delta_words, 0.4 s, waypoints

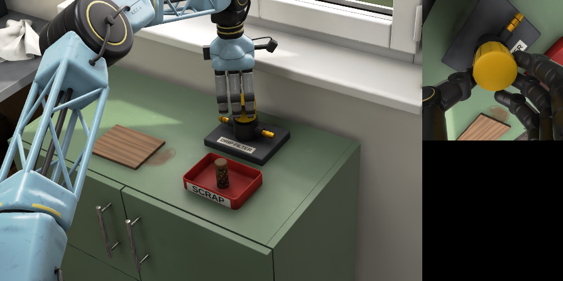R -24 899 1337, 0 100 -8, 0 -8 -100, 36, tips 0 -30 176, 30 33 179, 0 30 178, -30 14 174. Camera 1815, -6 60 80, 100 9 0

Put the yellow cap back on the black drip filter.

R right 1 down 1 tipaway 0 open 10t500493500i500506500m500506500r500509502
